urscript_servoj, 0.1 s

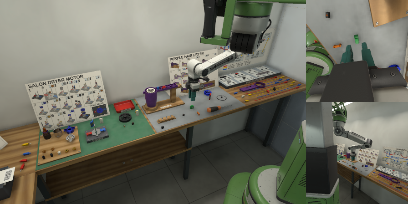R joints 95 74 -133 137 47 -76 12, 585 -153 87, 0 0 -100, 67 -74 0, 25. Torso joints 523. Base. Camera 263 938 793, 41 -73 -55, -88 -48 -3
servoj([1.6576, 1.2980, -2.3203, 2.3939, 0.8131, -1.3209, 0.2114])
rq_move(188)
set_torso([0.523])
set_base([0.000, 0.000, 0.0000])

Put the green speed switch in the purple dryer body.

servoj([1.6739, 1.2628, -2.3701, 2.3470, 0.7610, -1.2934, 0.2083])
